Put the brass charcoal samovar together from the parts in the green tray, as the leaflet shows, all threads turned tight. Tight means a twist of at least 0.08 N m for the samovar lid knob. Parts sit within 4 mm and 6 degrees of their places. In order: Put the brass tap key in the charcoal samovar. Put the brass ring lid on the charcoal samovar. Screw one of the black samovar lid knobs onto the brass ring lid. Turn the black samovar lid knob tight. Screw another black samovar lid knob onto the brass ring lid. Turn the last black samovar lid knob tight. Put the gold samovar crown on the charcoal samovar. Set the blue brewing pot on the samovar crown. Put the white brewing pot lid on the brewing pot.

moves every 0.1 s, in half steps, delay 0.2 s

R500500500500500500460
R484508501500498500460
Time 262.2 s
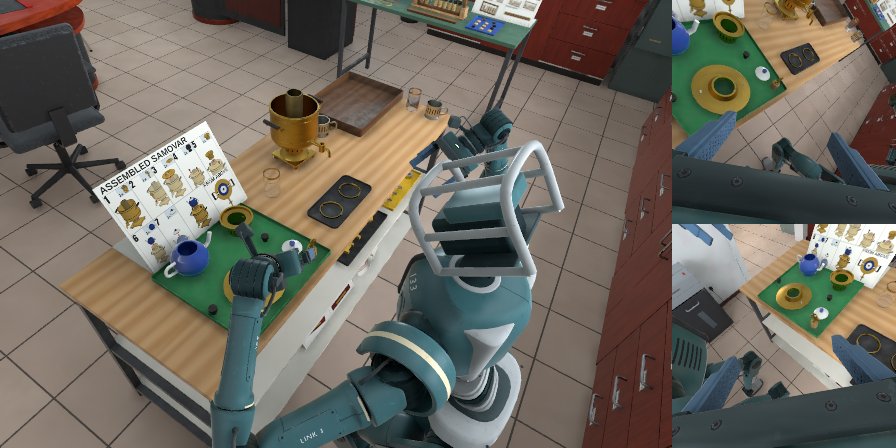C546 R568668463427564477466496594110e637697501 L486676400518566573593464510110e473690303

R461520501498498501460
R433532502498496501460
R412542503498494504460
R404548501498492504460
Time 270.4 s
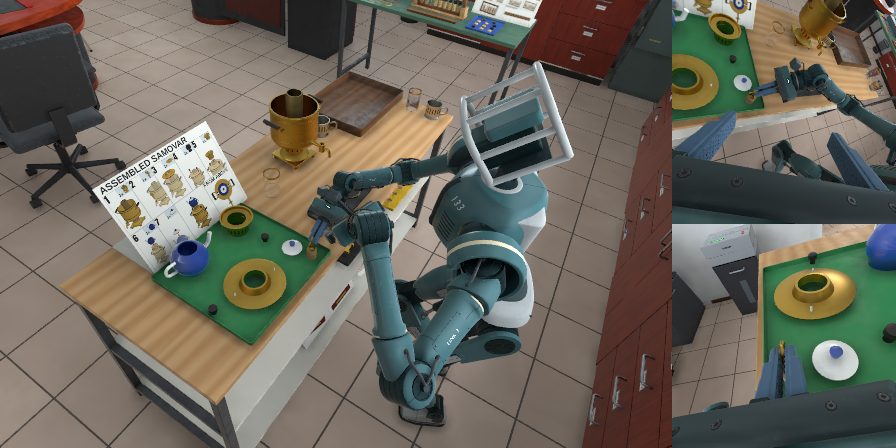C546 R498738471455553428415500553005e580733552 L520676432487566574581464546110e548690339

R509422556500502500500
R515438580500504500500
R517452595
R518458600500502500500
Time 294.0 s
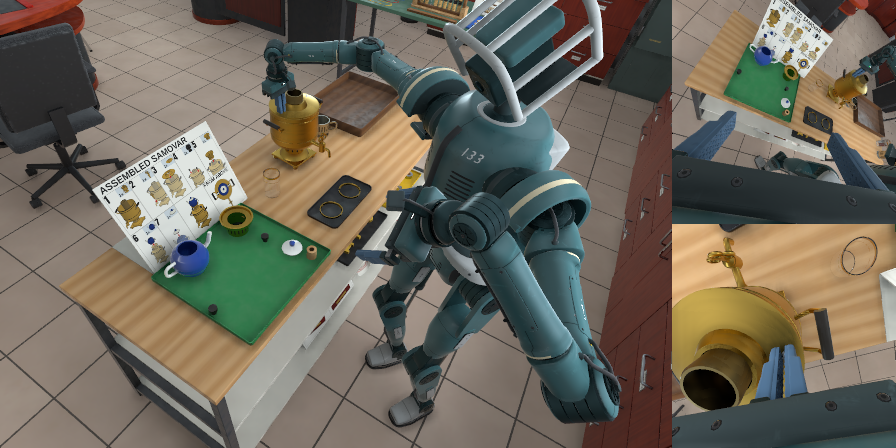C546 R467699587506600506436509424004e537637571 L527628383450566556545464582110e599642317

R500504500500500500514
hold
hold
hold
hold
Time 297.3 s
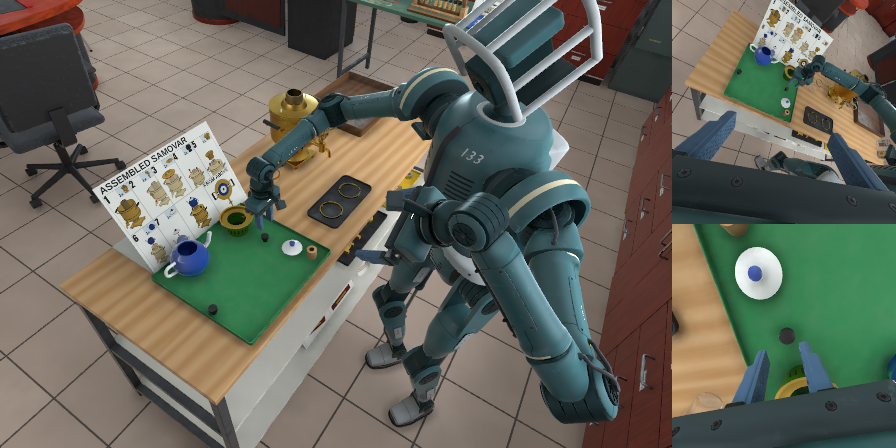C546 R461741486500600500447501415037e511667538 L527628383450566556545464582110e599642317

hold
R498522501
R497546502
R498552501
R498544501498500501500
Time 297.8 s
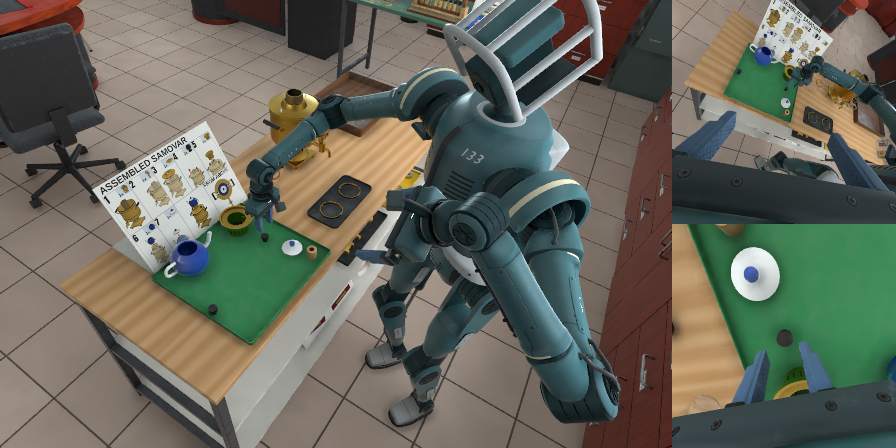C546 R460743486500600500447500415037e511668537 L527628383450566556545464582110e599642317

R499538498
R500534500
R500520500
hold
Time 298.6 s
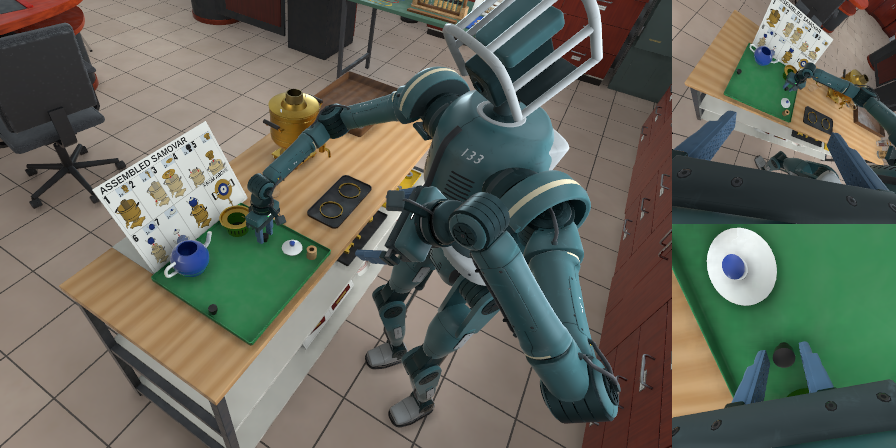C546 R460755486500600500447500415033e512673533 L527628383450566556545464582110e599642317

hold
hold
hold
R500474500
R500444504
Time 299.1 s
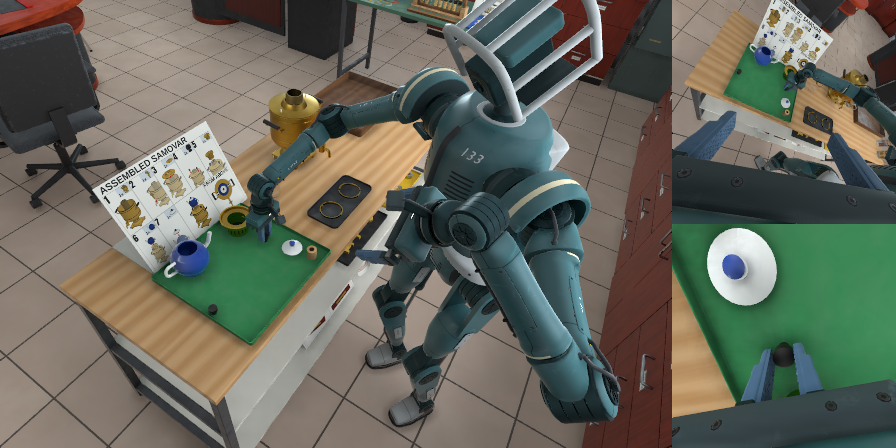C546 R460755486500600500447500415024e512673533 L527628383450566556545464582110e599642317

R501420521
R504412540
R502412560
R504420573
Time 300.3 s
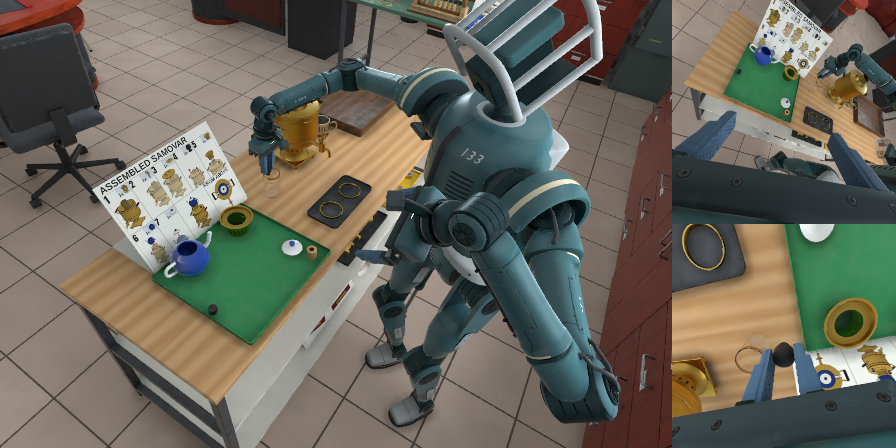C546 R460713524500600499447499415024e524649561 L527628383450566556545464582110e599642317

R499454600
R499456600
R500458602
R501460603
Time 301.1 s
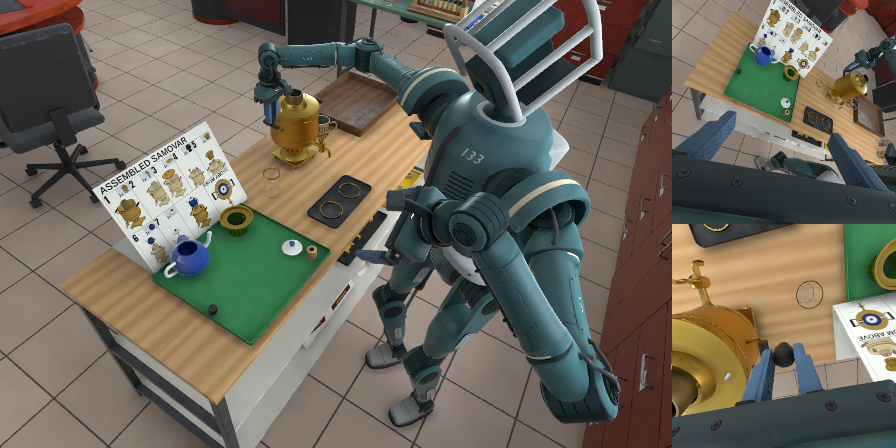C546 R461694568500600500447500415024e535638570 L527628383450566556545464582110e599642317

R515484580502500499500
R512490556
R506496529
hold
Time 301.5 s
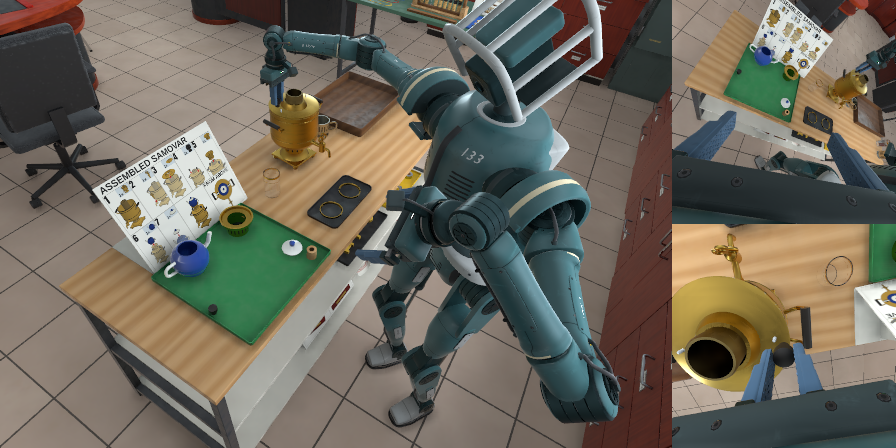C546 R464689586500600500447500415024e537636571 L527628383450566556545464582110e599642317

R500500500
hold
R502500499
R506504494
R511510488
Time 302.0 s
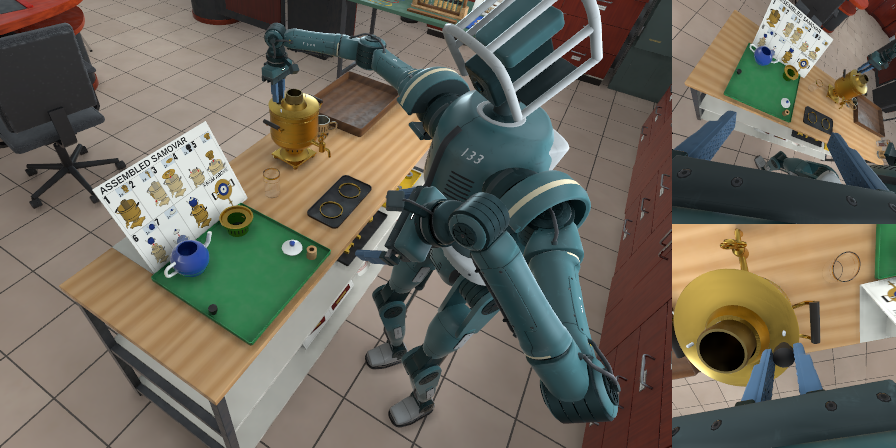C546 R464689589500600501447501415024e537636572 L527628383450566556545464582110e599642317

R512514490
R508516495
R503518498
R500520500
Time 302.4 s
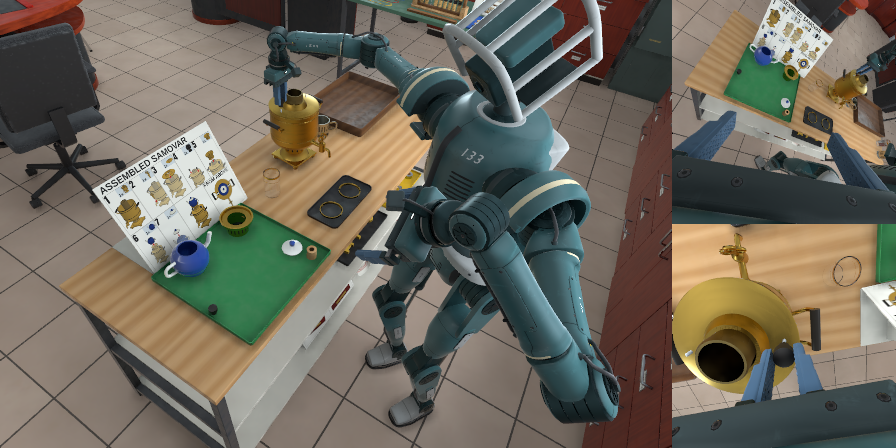C546 R466691587500600501447501415024e539635573 L527628383450566556545464582110e599642317

R500518500
R500516500
R500510500
hold
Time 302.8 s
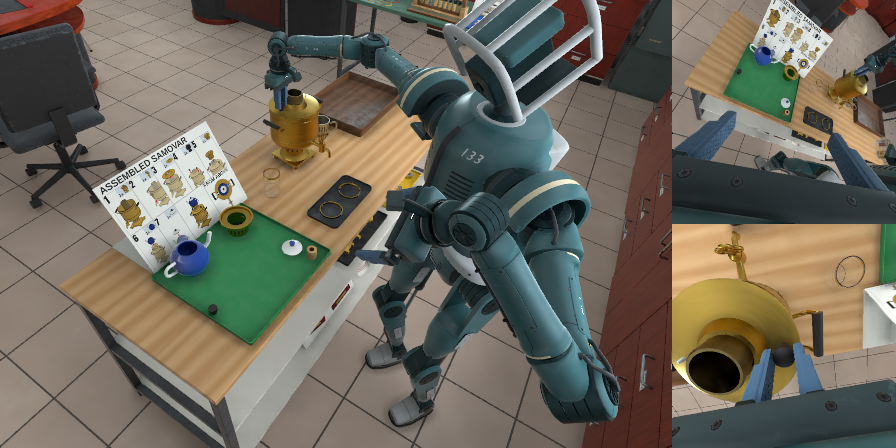C546 R466695587500600501447500415024e540635573 L527628383450566556545464582110e599642317

hold
R500504500500544500500
R500504500500588500500
R498504501500608500500
R498504501502610499500
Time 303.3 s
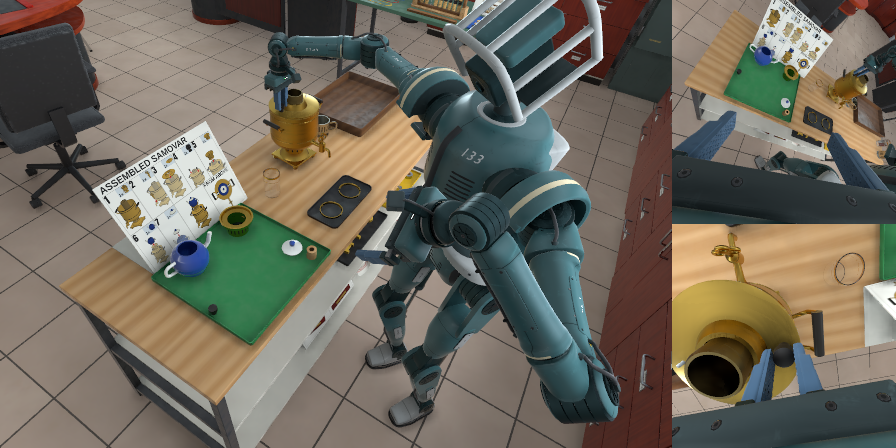C546 R466695587500600500431500428024e540635573 L527628383450566556545464582110e599642317

R498504501502610499500
R498504501502610499500
R498504501503610501500
R498504501503610501500
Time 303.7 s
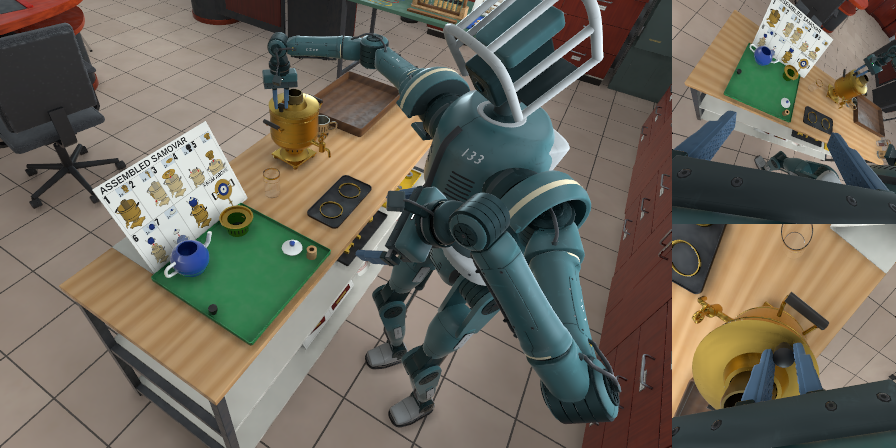C546 R466695587500600500401500489024e539635573 L527628382450566556545464582110e599642317

R498504501502610499500
R498504501502610499500
R499504503502610499500
R499504503503610501500
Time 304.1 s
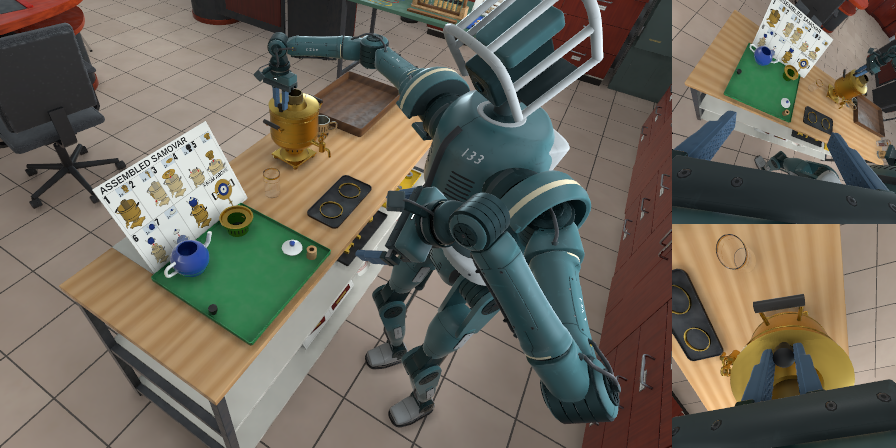C546 R466695587500600500429500571024e539636573 L527628382450566556545464582110e599642317

R499504503503610501500
R501504502502610499500
R501504502502610499500
R501504502502610499500
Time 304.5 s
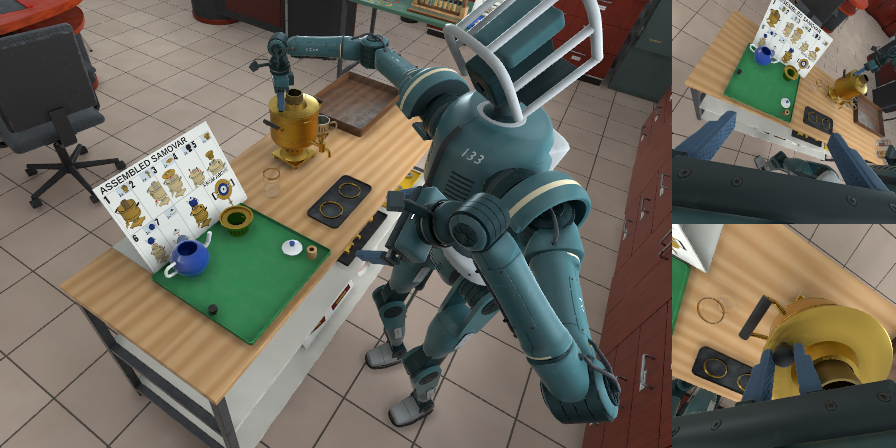C546 R466695587500600500491500600024e539635573 L527628382450566556545464582110e599642317

R501504502503610498500
R501504502503610498500
R501504502503608498500
R501504502502608499500
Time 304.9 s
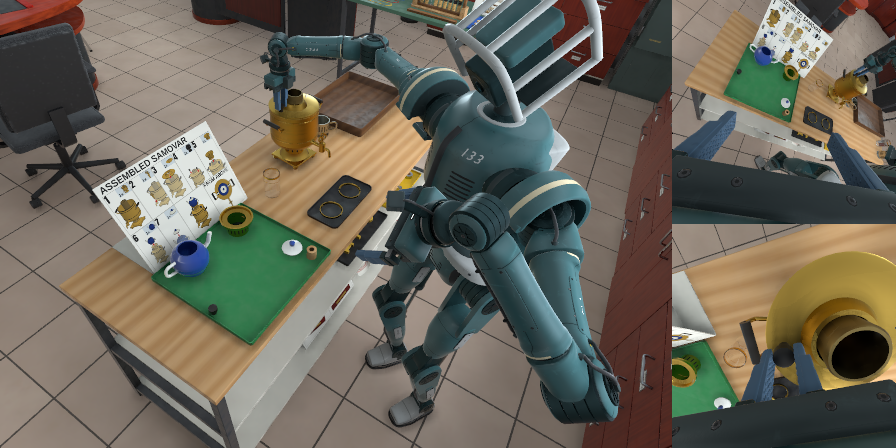C546 R466695587500600500572500569024e539635573 L527628382450566556545464582110e599642317

R503504501502610499500
R503504501502610499500
R503504501502610499500
R503504501502610499500
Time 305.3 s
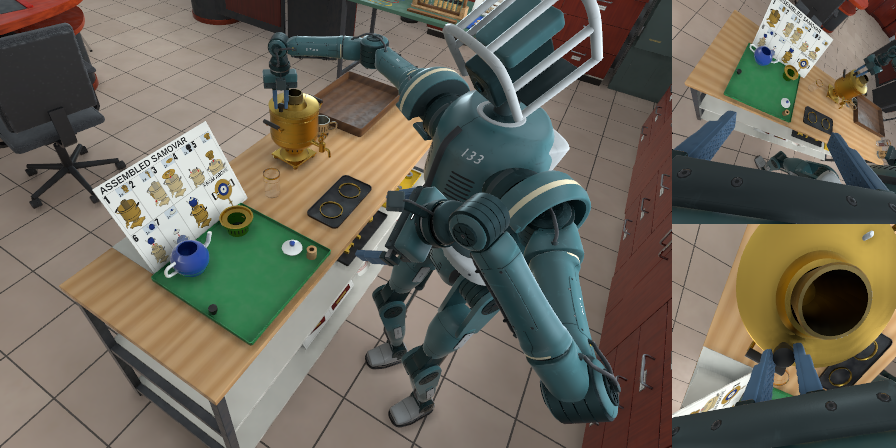C546 R466695587500600500600500507024e540635573 L527628382450566556545464582110e599642317

R503504501501610497500
R502504499501610497500
R500504500502610499500
R500504500502602499500
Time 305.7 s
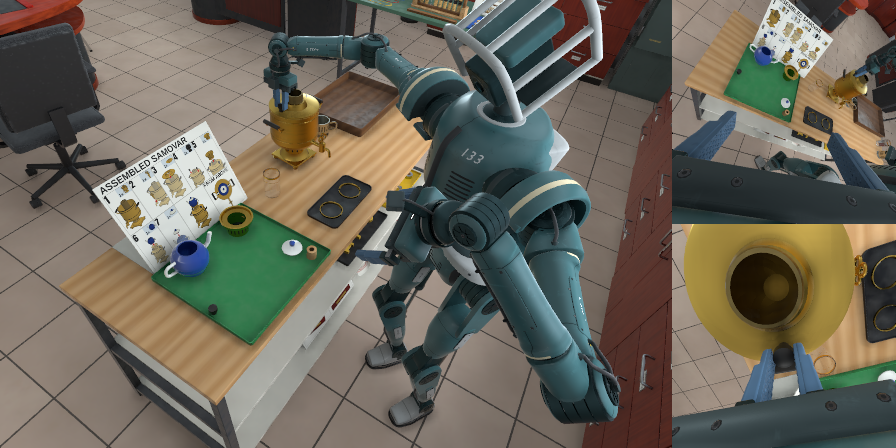C546 R466695587500600500575500433024e540635573 L527628383450566556545464582110e599642317

R500504500502564499500
R500502500502526499500
hold
hold
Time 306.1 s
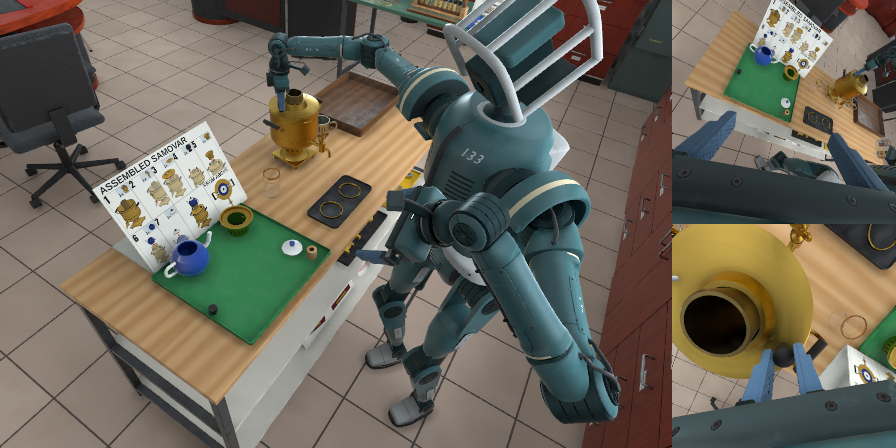C546 R466695587500600500516500401024e540635573 L527628383450566556545464582110e599642317

R500502500500498500510
R500502500500498500508
R500502500
hold
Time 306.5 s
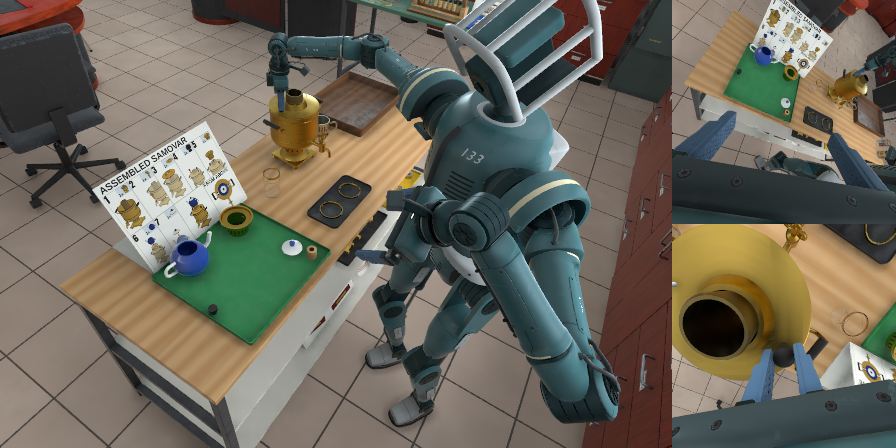C546 R466695587500600500515500401027e540635573 L527628383450566556545464582110e599642317

R500498500500498500500
R500494500500486500500
R500490500500466500500
R500492500499436498500
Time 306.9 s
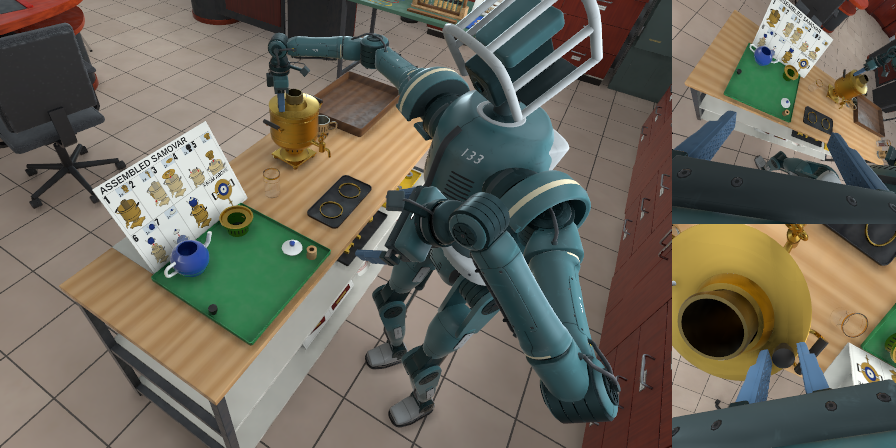C546 R466695587500600500517500401032e540635573 L527628383450566556545464582110e599642317

R500496500499410498500
R498500501498398501500
R500500500498396501500
R500500500498396501500
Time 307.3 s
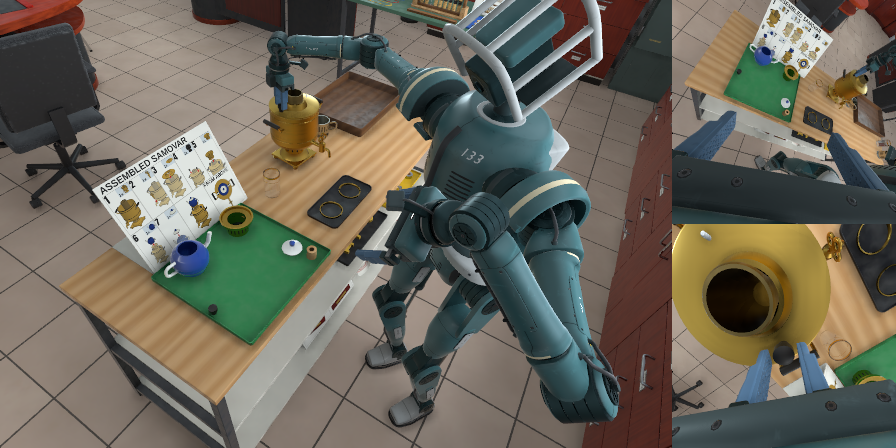C546 R466694587501600500564500423032e539635573 L527628383450566556545464582110e599642317

R500500500500396500500
R501500502500396500500
R500500500499396498500
R500500500497396499500
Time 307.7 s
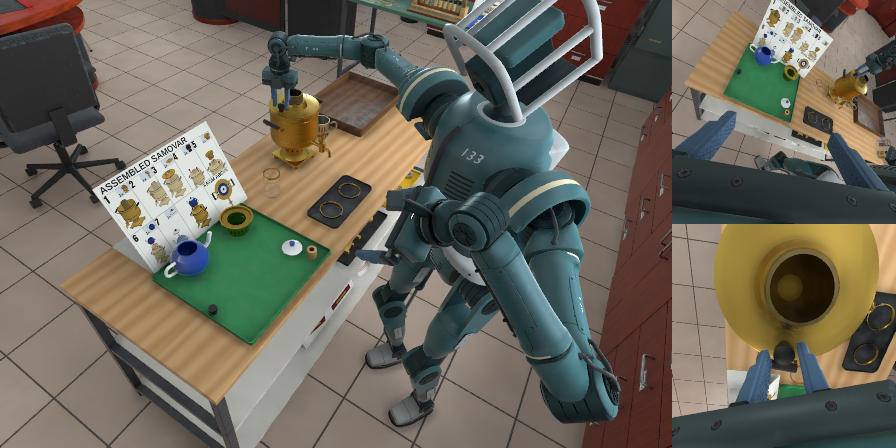C546 R466694587500600500599500488032e540635573 L527628383450566556545464582110e599642317

R499500498498396501500
R500500500498394501500
R500500500498394501500
R500500500499396498500
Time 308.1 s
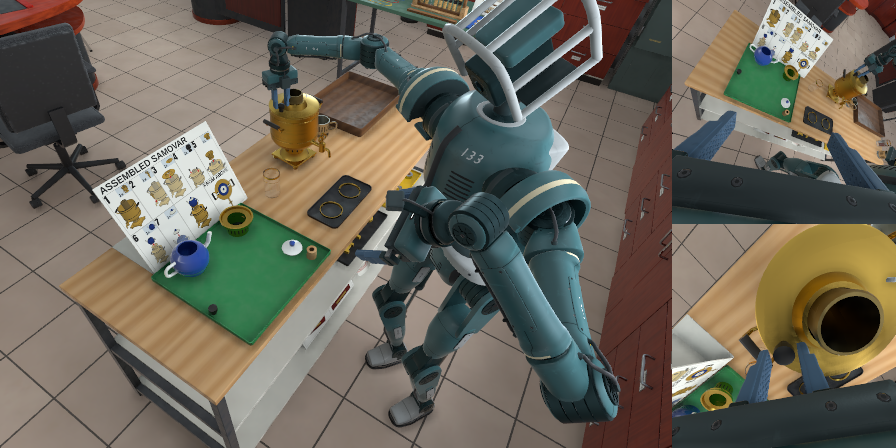C546 R466694587500600500573500568032e540635573 L527628383450566556545464582110e599642317

R500500500500396500500
R500500500498396501500
R500500500497396499500
R498500501499396498500
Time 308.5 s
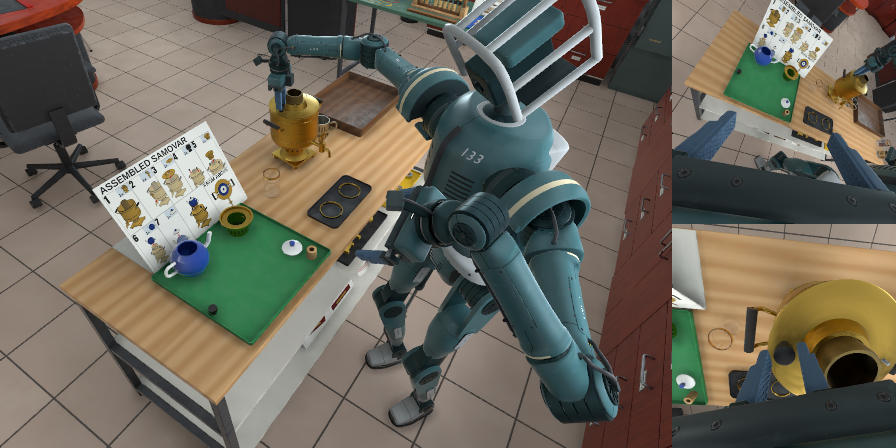C546 R466694587500600500506500600032e540635573 L527628383450566556545464582110e599642317

R498500501498394501500
R500500500498394501500
R502500499498396501500
R500502500500396500500
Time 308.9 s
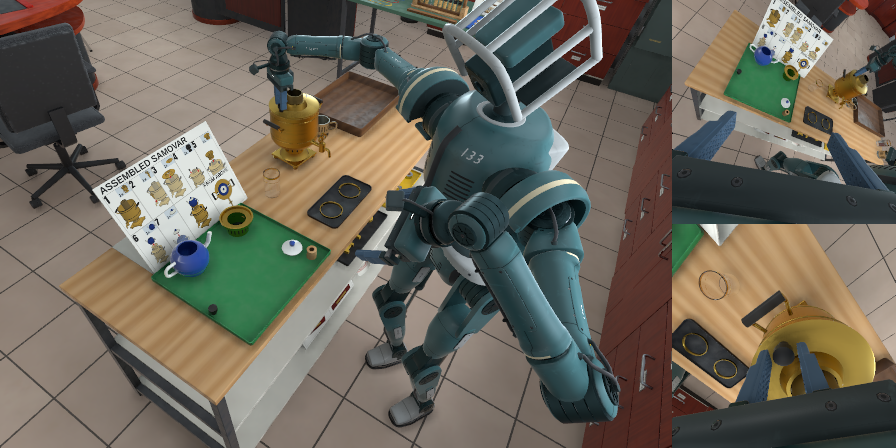C546 R466694587500600500442500582032e539636573 L527628383450566556545464582110e599642317

R500504500499396498500
R500504500499396498500
R500504500497396499500
R500504500498396501500
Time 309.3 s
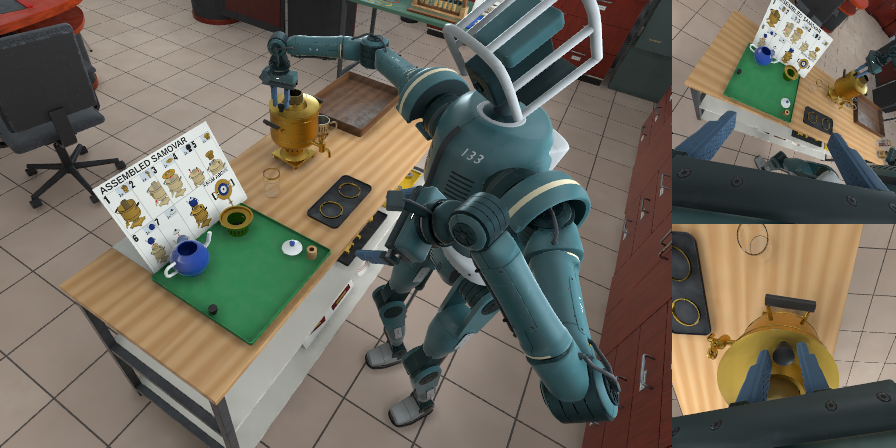C546 R466695587501600500402500519032e540636573 L527628383450566556545464582110e599642317

R500504500498402501500
R500502500500438500500
R500500500500476500500
hold
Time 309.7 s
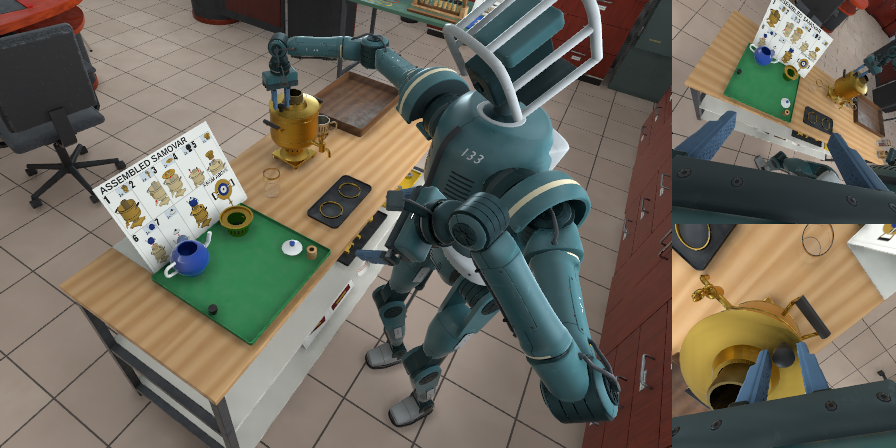C546 R466695587500600500413500450032e540636573 L527628383450566556545464582110e599642317

hold
R500500500499500498481
hold
hold
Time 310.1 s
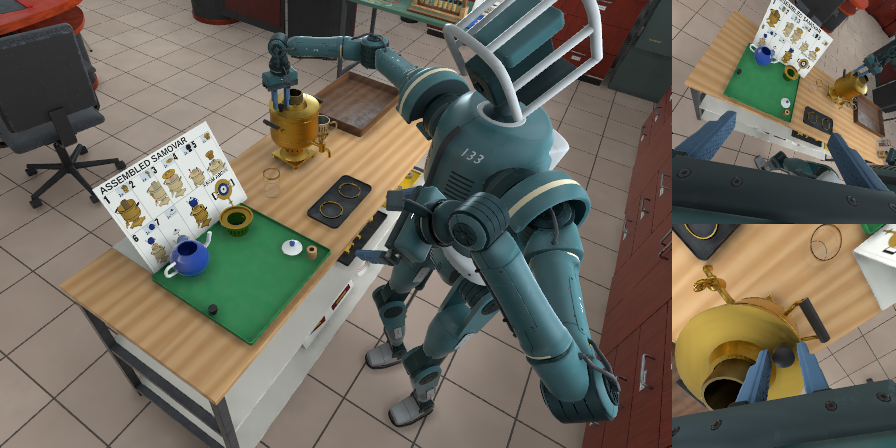C546 R466695587500600500416500446030e539636573 L527628383450566556545464582110e599642317

R500500500
R500500500501508502500
R500500500501544502500
R500500500502584499500
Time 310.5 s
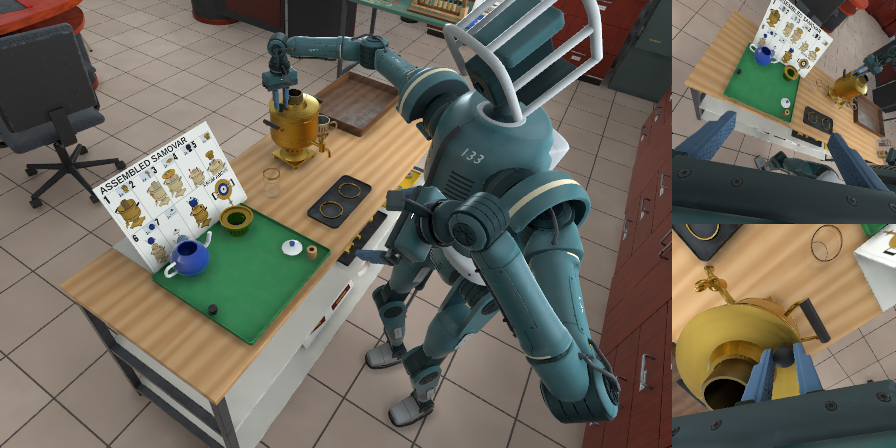C546 R466695587501600500416500446024e539636573 L527628383450566556545464582110e599642317

R500500500502604499500
R500500500503608501500
R501500502503608501500
R501500502502608499500
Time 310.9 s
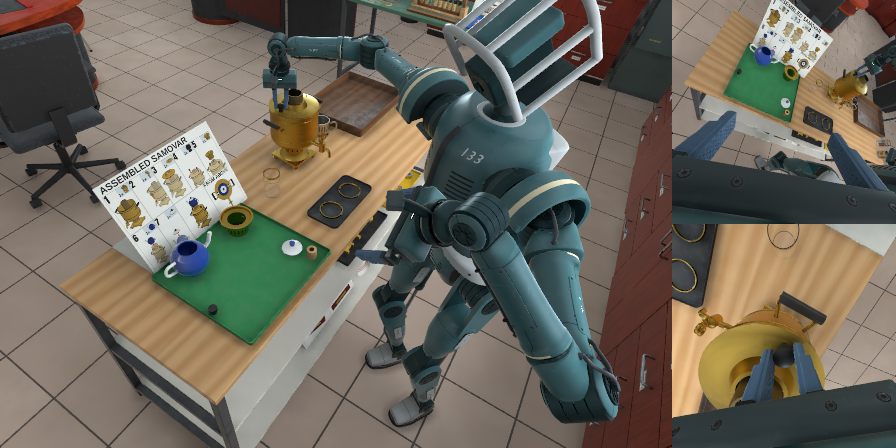C546 R466695587500600500401500513024e540636573 L527628383450566556545464582110e599642317

R500500500502608499500
R500500500502606499500
R500500500502606499500
R500500500503608501500
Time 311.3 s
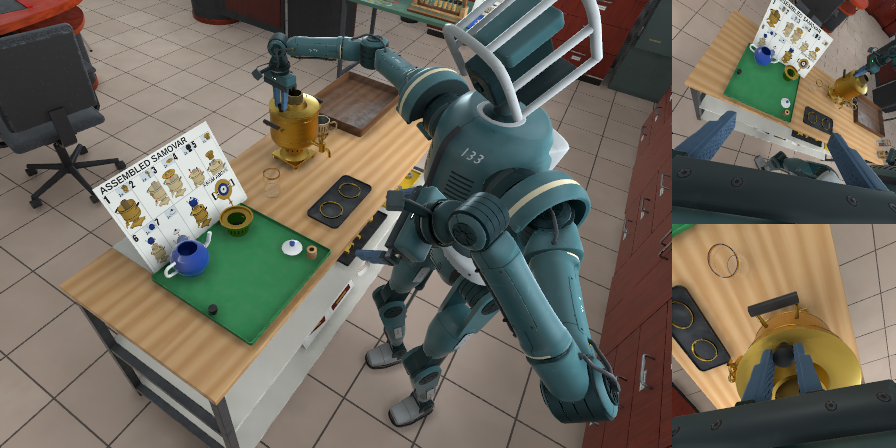C546 R466695587500600500432500574024e539636573 L527628383450566556545464582110e599642317

R500500500503608501500
R500500500503608501500
R500500500503608501500
R500500500503608501500
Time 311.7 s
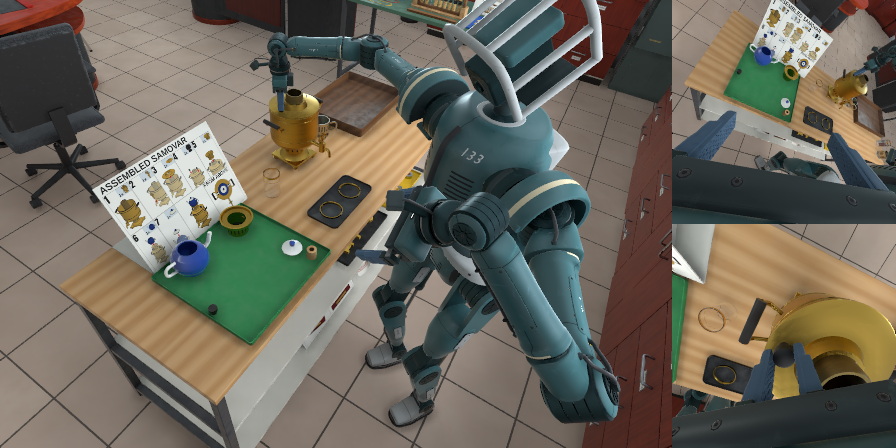C546 R466695587500600500504500600024e539636573 L527628383450566556545464582110e599642317

R500500500502608499500
R500500500502606499500
R500500500502606499500
R500500500502608499500
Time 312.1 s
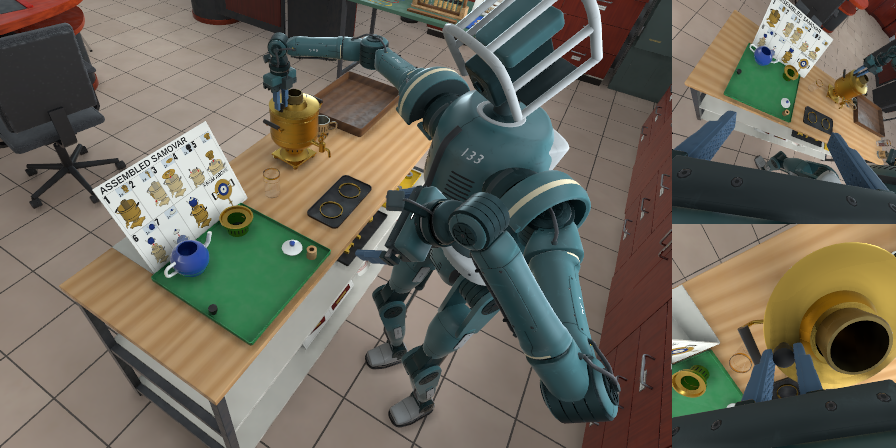C546 R466695587500600500574500567024e539636573 L527628383450566556545464582110e599642317

R502500499503608498500
R503500501503608498500
R503500501502608499500
R500500500502608499500
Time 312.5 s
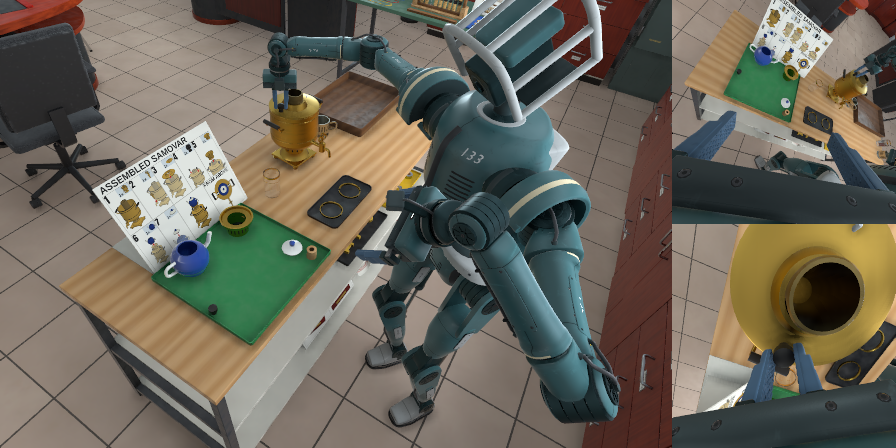C546 R466695587500600500599500486024e540636573 L527628383450566556545464582110e599642317

R500500500502608499500
R500500500502608499500
R500500500502608499500
R500500500503600501500
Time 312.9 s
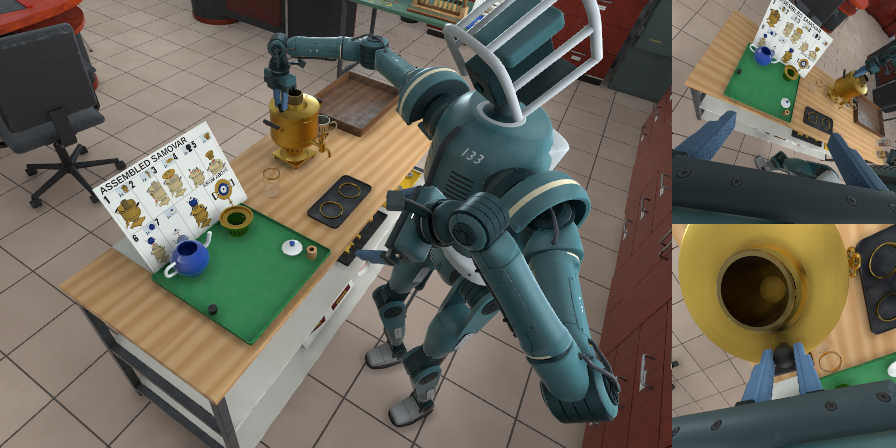C546 R466695587500600500567500426024e539636573 L527628383450566556545464582110e599642317

R500500500501564502500
R500500500500524500500
hold
hold
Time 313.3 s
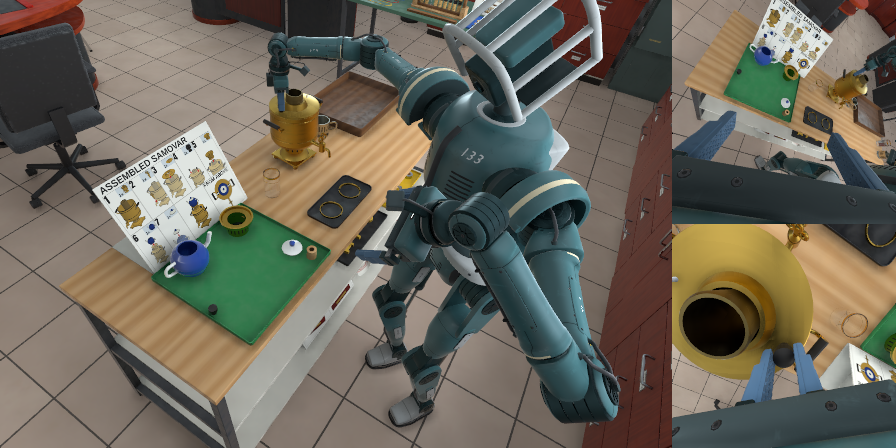C546 R466695587500600500515500401024e539636573 L527628383450566556545464582110e599642317

R500500500500500500510
R500500500500500500508
hold
hold
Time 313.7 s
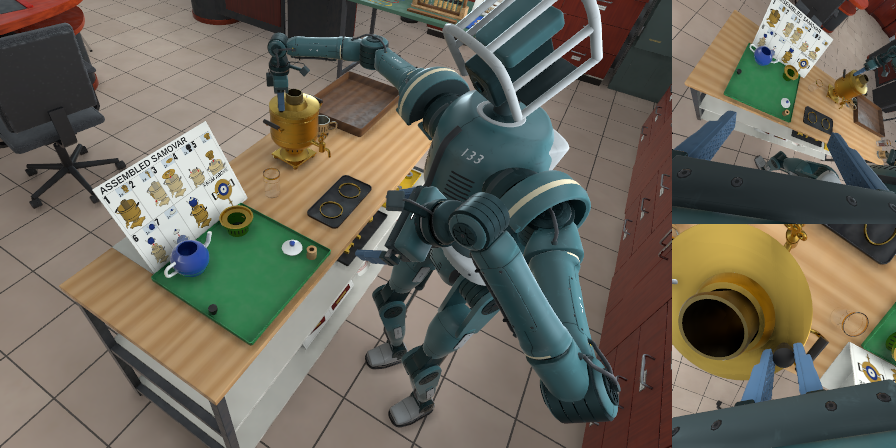C546 R466695587500600500515500401028e539636573 L527628383450566556545464582110e599642317

R500498500500496500500
R500494500500484500500
R498492501500466500500
R498494501500436500500
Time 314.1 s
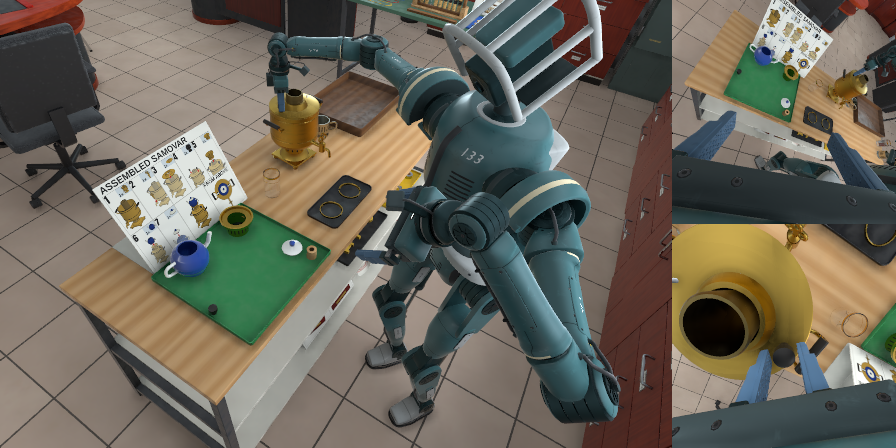C546 R466695587500600500517500402032e539636573 L527628383450566556545464582110e599642317

R500498500498410501500
R500500500497398499500
R500500500499396498500
R500500500500396500500
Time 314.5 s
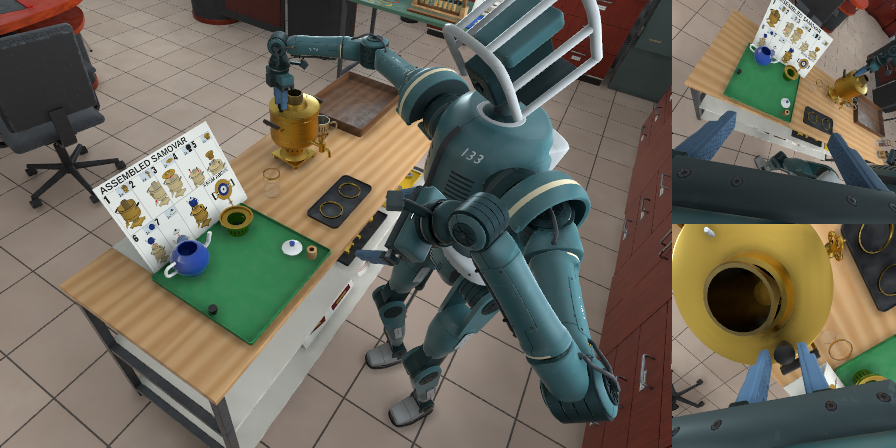C546 R466694587500600500564500423032e540636573 L527628383450566556545464582110e599642317

R500500500498396501500
R500500500498396501500
R500500500497396499500
R500500500500396500500
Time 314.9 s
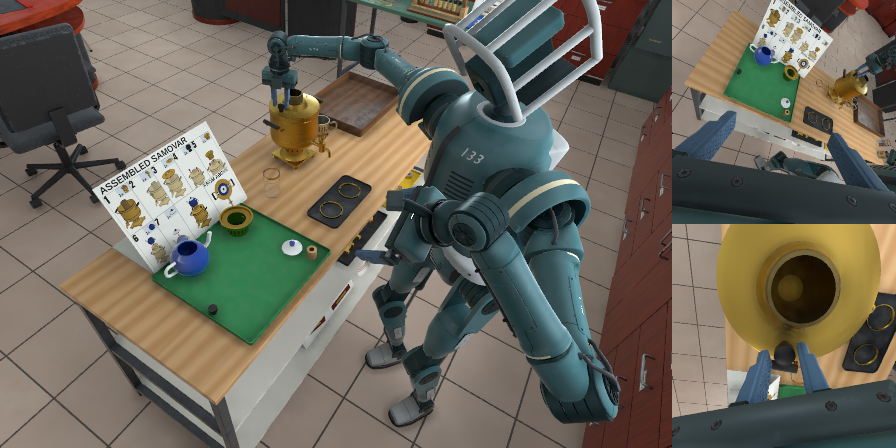C546 R466694587500600500600500498032e539636573 L527628383450566556545464582110e599642317

R500500500500394500500
R501500502500394500500
R500500500497396499500
R500500500497396499500
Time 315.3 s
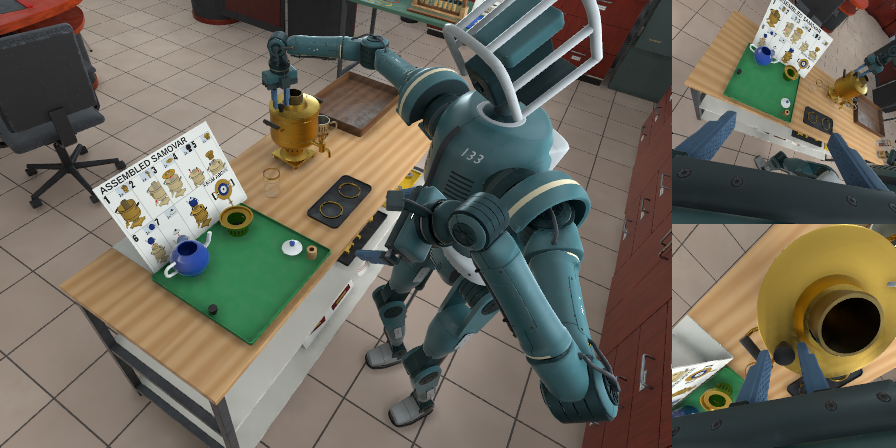C546 R466694587500600501579499561032e539636573 L527628383450566556545464582110e599642317

R499500498498396501500
R500500500498396501500
R500500500500396500500
R500500500499396498500
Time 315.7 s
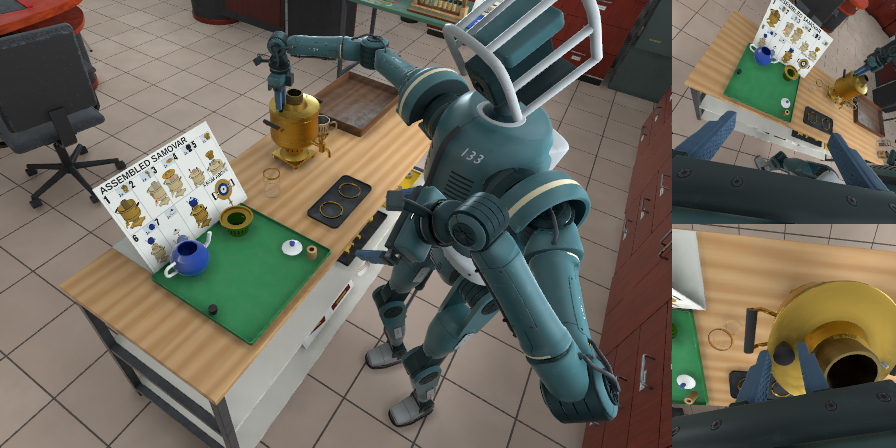C546 R466694587500600500506500600032e540636573 L527628383450566556545464582110e599642317

R500500500497394499500
R500500500497394499500
R501500502498396501500
R500502500498396501500
